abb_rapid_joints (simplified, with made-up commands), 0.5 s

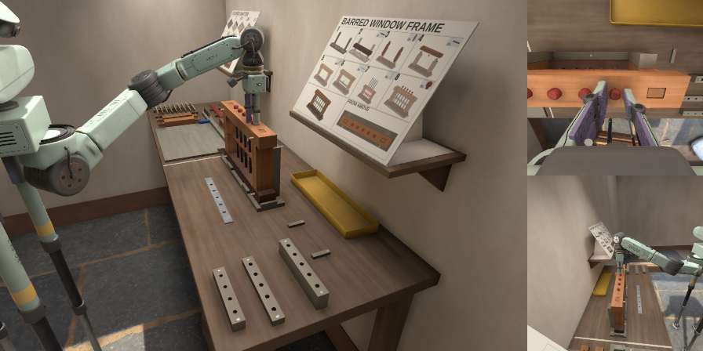R joints -44 112 75 63 -104 -112 -26, 802 91 286, 0 0 -100, 0 -100 0, 26. Torso joints 606. Base. Camera 444 -871 622, 33 81 -48, 93 -38 0
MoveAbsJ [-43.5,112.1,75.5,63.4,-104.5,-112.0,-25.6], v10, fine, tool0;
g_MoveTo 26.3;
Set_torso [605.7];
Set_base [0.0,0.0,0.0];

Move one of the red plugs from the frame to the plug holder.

g_MoveTo 11.1;
